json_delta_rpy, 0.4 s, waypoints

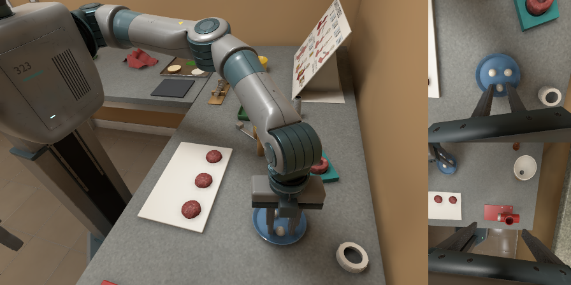R 463 -408 1182, 0 0 -100, 0 -100 0, 128. L 734 -63 887, 0 0 -100, 95 30 0, 35. Base. Camera 760 -346 1420, -37 64 -67, 91 40 -12

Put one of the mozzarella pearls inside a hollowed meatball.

{"right": {"position": {"x": -0.1, "y": 0.0, "z": 0.1}, "rotation": {"roll": -0.1, "pitch": -0.1, "yaw": 0.0}}, "left": {"position": {"x": 0.0, "y": 0.7, "z": -3.9}, "rotation": {"roll": 0.1, "pitch": 0.0, "yaw": -0.5}, "grip": 0.13}, "base": {"forward": 0.0, "left": -0.1, "turn_left": 0.0}}
